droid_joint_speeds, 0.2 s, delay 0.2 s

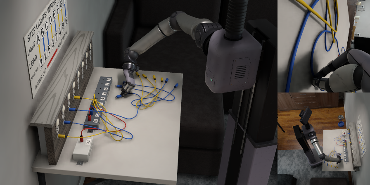R joints 5 82 134 74 -23 -59 -172, 372 -398 12, 59 15 -79, -25 97 0, 0, tips 13 33 105, 14 45 106, 6 37 57, -8 35 50. Torso joints 831. Base. Camera 782 1289 1213, -23 -79 -57, -96 27 2

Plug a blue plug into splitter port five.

[0.01, 0.01, 0.00, 0.01, 0.00, 0.00, 0.00, 0.96, -0.002, -0.075, 0.009, -0.009, 0.084, 0.011, 0.000, 0.000, 0.016, 0.000, -0.005, 0.018, 0.000, 0.000, 0.000, 0.00]
